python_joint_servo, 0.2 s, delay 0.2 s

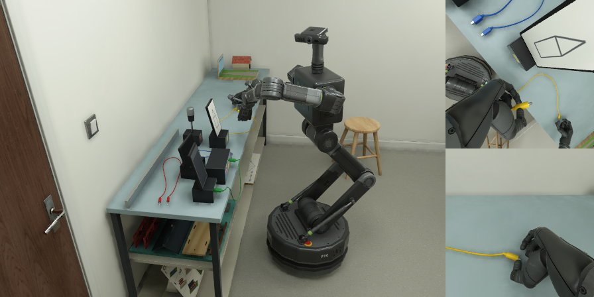R joints -34 47 51 81 77 -47 16, 284 -697 17, 41 31 -86, 60 -80 0, 13, tips 18 27 107, 18 66 107, 6 43 74, -10 40 66, -21 39 59. L joints 113 4 -118 101 108 -23 157, 372 -208 185, -19 -94 -28, -29 -22 93, 1, tips 17 -35 106, 20 -56 108, 7 -45 62, -11 -43 55, -22 -42 50. Torso joints 286. Base. Camera 878 1825 1078, -16 -86 -47, -98 21 -5
right.servo_j([-0.589, 0.823, 0.896, 1.416, 1.348, -0.824, 0.273])
right.gripper.move(0.013)
right.move_thumb(0.018, 0.027, 0.107)
right.move_index(0.018, 0.066, 0.107)
right.move_middle(0.006, 0.043, 0.074)
right.move_ring(-0.010, 0.040, 0.066)
right.move_little(-0.021, 0.039, 0.059)
left.servo_j([1.971, 0.069, -2.051, 1.759, 1.891, -0.409, 2.733])
left.gripper.move(0.001)
left.move_thumb(0.017, -0.035, 0.106)
left.move_index(0.020, -0.056, 0.108)
left.move_middle(0.007, -0.045, 0.062)
left.move_ring(-0.011, -0.043, 0.055)
left.move_little(-0.022, -0.042, 0.050)
torso.move(0.286)
base.move(0.000, 0.000, 0.000)

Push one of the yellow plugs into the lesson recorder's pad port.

right.servo_j([-0.549, 0.814, 0.830, 1.398, 1.319, -0.785, 0.285])
right.move_middle(0.006, 0.044, 0.074)
left.gripper.move(0.000)
left.move_thumb(0.019, -0.047, 0.100)
left.move_index(0.021, -0.043, 0.101)
left.move_ring(-0.011, -0.044, 0.055)
left.move_little(-0.021, -0.041, 0.051)
